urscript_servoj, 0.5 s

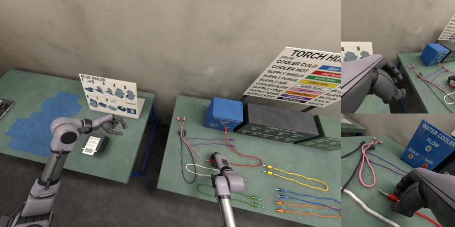R joints -32 2 111 3 -40 11, 299 -270 19, 5 13 -99, 99 -14 3, 23, tips 15 28 124, 22 66 125, 5 66 125, -11 40 66, -27 37 59. L joints 0 42 122 77 -74 27, 422 243 279, -29 -63 -72, -95 27 14, 23, tips 15 -28 124, 22 -66 125, 5 -66 125, -11 -40 66, -27 -38 59. Torso joints 631. Base. Head 0 64. Camera 222 0 873, 44 0 -90, 0 -100 0
servoj([-0.5503, 0.0396, 1.9356, 0.0512, -0.6983, 0.1909]) # right
rq_move(195) # right
set_thumb([0.015, 0.028, 0.124]) # right
set_index([0.022, 0.066, 0.125]) # right
set_middle([0.005, 0.066, 0.125]) # right
set_ring([-0.011, 0.040, 0.066]) # right
set_little([-0.027, 0.037, 0.059]) # right
servoj([-0.0017, 0.7377, 2.1356, 1.3432, -1.2946, 0.4776]) # left
rq_move(194) # left
set_thumb([0.015, -0.028, 0.124]) # left
set_index([0.022, -0.066, 0.125]) # left
set_middle([0.005, -0.066, 0.125]) # left
set_ring([-0.011, -0.040, 0.066]) # left
set_little([-0.027, -0.038, 0.059]) # left
set_torso([0.631])
set_base([0.000, 0.000, 0.0000])
set_head([0.0003, 1.1159])

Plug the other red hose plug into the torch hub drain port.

servoj([-0.5475, 0.0370, 1.9171, 0.0492, -0.6821, 0.1895]) # right
rq_move(219) # right
set_thumb([0.015, 0.033, 0.124]) # right
set_index([0.022, 0.061, 0.125]) # right
set_middle([0.005, 0.061, 0.125]) # right
set_ring([-0.012, 0.040, 0.066]) # right
set_little([-0.027, 0.038, 0.059]) # right
servoj([-0.0032, 0.7401, 2.1364, 1.3449, -1.2928, 0.4780]) # left
set_base([0.000, 0.000, -0.0001])
set_head([0.0015, 1.1158])
